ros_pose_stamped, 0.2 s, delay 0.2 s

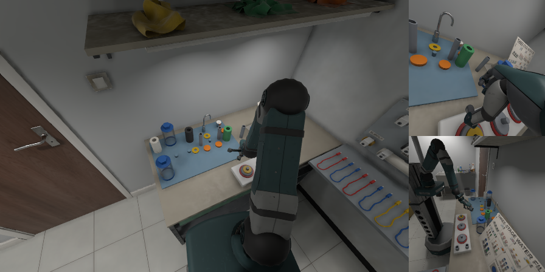R 513 -136 122, 7 9 -99, 89 -46 3, 37, tips 15 11 112, 15 82 113, 6 44 74. Base. Head -10 49. Camera 17 159 893, 65 -11 -75, -17 -98 0
pose: {position: {x: 0.5127, y: -0.1360, z: 0.1219}, orientation: {x: -0.854, y: -0.518, z: -0.055, w: 0.019}}
gripper: {position: 0.0370}
thumb: {thumb_x: 0.0154, thumb_y: 0.0110, thumb_z: 0.1123}
index: {index_x: 0.0149, index_y: 0.0823, index_z: 0.1132}
middle: {middle_x: 0.0061, middle_y: 0.0437, middle_z: 0.0743}
base: {forward: 0.0000, left: 0.0000, turn_left: 0.000}
head: {pan: -0.175, tilt: 0.854}

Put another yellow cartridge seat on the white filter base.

pose: {position: {x: 0.6026, y: -0.0887, z: 0.1338}, orientation: {x: -0.856, y: -0.501, z: -0.120, w: 0.045}}
thumb: {thumb_x: 0.0152, thumb_y: 0.0107, thumb_z: 0.1122}
index: {index_x: 0.0142, index_y: 0.0827, index_z: 0.1135}
middle: {middle_x: 0.0061, middle_y: 0.0437, middle_z: 0.0742}
